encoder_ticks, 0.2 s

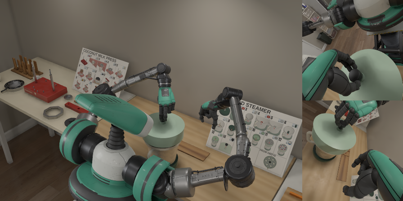R joints 138 61 -97 97 131 -81 -33, 476 -194 312, -1 -1 -100, 27 96 -1, 35, tips 15 12 125, 15 81 126, 6 44 74, -10 40 66, -21 39 60. L joints 112 24 -68 82 134 -104 -65, 419 16 299, 0 -1 -100, 76 65 -1, 29, tips 15 -24 124, 24 -68 125, 6 -68 125, -10 -40 60, -21 -40 54. Torso joints 175. Base. Camera -665 -751 1234, 67 51 -54, 60 -80 -2
3613,2742,944,3148,3538,1124,1669,35,15,12,125,15,81,126,6,44,74,-10,40,66,-21,39,60,3325,2323,1270,2983,3572,865,1313,29,15,-24,124,24,-68,125,6,-68,125,-10,-40,60,-21,-40,54,175,0,0,2048

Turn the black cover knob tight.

3613,2742,944,3148,3538,1124,1669,35,15,12,125,15,81,126,6,44,73,-10,40,66,-21,39,60,3325,2323,1269,2984,3572,866,1313,34,15,-21,124,24,-71,125,7,-72,125,-10,-40,61,-21,-40,55,175,0,0,2048
